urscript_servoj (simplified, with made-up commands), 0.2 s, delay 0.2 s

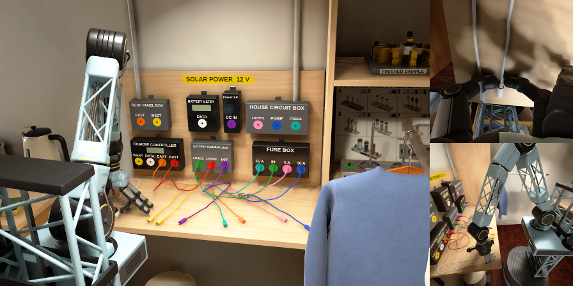R joints -5 29 24 127 -23 37 120, 485 190 5, -12 -10 -99, 29 -95 6, 9, tips 0 -18 158, 30 121 160, 0 15 160, -30 121 160. Torso joints 461. Base. Camera -755 -720 836, 87 34 -35, 35 -94 -5
servoj([-0.0799, 0.5144, 0.4234, 2.2156, -0.4029, 0.6431, 2.0954])
rq_move(240)
set_thumb([0.000, -0.018, 0.158])
set_index([0.030, 0.121, 0.160])
set_middle([0.000, 0.015, 0.160])
set_ring([-0.030, 0.121, 0.160])
set_torso([0.461])
set_base([0.000, 0.000, 0.0000])

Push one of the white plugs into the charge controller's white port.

servoj([-0.0908, 0.5174, 0.4150, 2.2173, -0.4139, 0.6430, 2.1068])
rq_move(255)
set_thumb([0.000, -0.012, 0.158])
set_index([0.030, 0.124, 0.157])
set_middle([0.000, 0.006, 0.160])
set_ring([-0.030, 0.124, 0.157])
set_base([0.000, 0.000, -0.0001])
